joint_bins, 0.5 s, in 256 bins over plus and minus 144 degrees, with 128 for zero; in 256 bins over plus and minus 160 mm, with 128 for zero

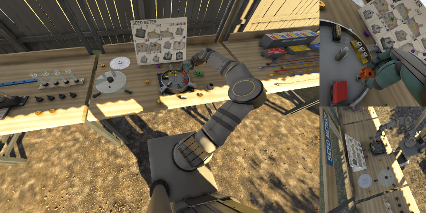R joints 65 50 65 83 -26 41 -31, 582 -132 71, 3 1 -100, 92 38 3, 24, tips 13 20 104, 20 57 105, 6 58 105. Torso joints 478. Base. Head -10 58. Camera 8 146 586, 52 -9 -85, -17 -98 0

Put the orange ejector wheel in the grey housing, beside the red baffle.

128 129 128 129 128 126 127 30 128 128 128 128 128 128 128 128 128 128 128 128 128 128 128
